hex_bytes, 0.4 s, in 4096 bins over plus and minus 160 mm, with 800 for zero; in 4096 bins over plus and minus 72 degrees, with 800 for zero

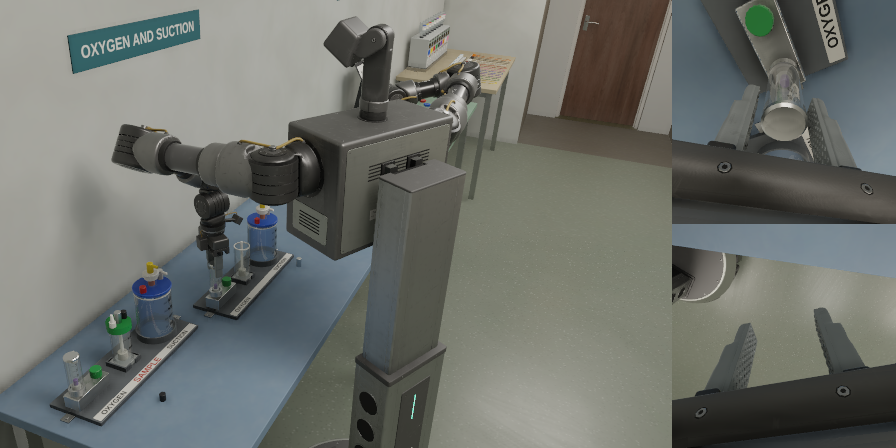R 196 768 1788, 0 100 0, 0 0 100, 52. L -297 916 1460, 0 100 0, 55 0 -84, 43. Base. Camera 1052, 3 46 89, 100 -6 0

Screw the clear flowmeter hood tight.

80080080080080080086A8008008007FE8042529BA800800800
